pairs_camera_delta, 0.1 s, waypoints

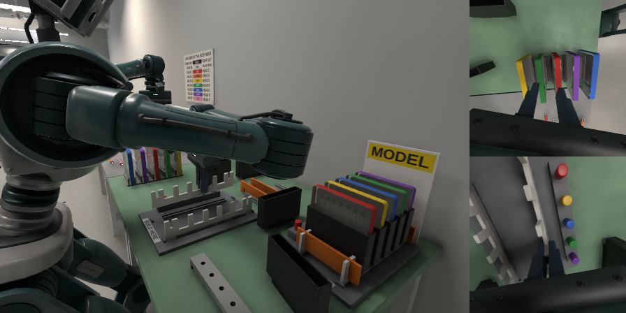R -92 89 692, -5 92 40, -54 -36 76, 6. L -293 -126 900, -2 96 28, -97 5 -26, 30. Base. Camera 358, 1 -96 -28

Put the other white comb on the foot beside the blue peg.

R: position x=-3 y=+19 z=+4 rotation rx=+0.0 ry=-0.5 rz=-0.2 grip=-6 | L: position x=+0 y=-1 z=+0 rotation rx=-0.1 ry=+0.4 rz=-0.2 | base forward=-1 left=+0 turn_left=+0.0
